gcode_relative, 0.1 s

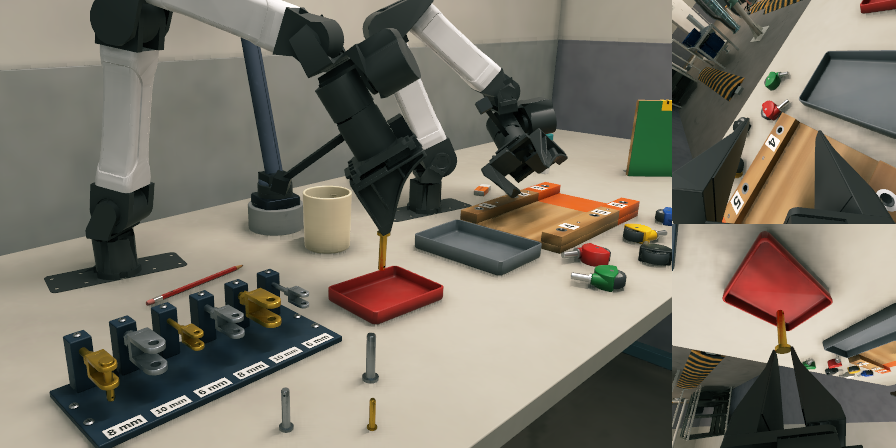R 353 -22 930, 29 44 -85, -86 51 -3, 16. L 270 342 928, 83 -32 -46, -56 -47 -68, 75. Camera 994 -498 1197, -80 51 -32, 53 85 0

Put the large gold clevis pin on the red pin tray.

T1 G91 G1 X0.1 Y0.9 Z-5.5 A-0.1 B0.1 C-0.4 S11.4
